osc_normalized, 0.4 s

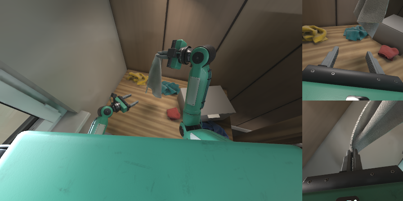R 586 -16 1283, 57 73 -38, -69 17 -71, 4. L 508 153 985, 69 -64 -34, -68 -73 0, 70. Base. Head 3 58. Camera 123 5 1591, 53 3 -85, 5 -100 0

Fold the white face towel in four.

[-0.002, -0.008, -0.006, 0.000, 0.000, 0.000, 0.89, 0.004, -0.007, 0.000, 0.000, 0.000, 0.000, -0.26, 0.000, 0.000, 0.000, 0.000, 0.000]
